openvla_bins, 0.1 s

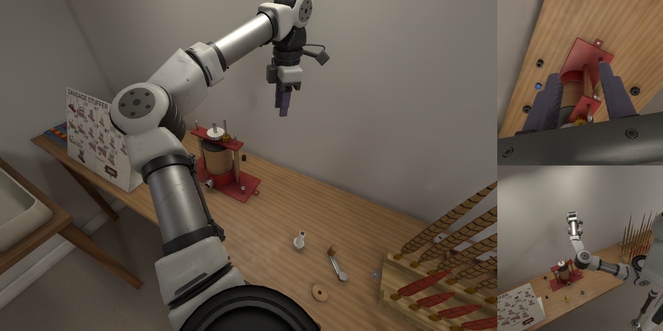R 92 -164 573, 1 71 71, 16 70 -70, 38. Base. Camera 617, 0 -71 -70

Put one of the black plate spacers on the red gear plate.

117 127 124 128 128 128 89 128 128 128
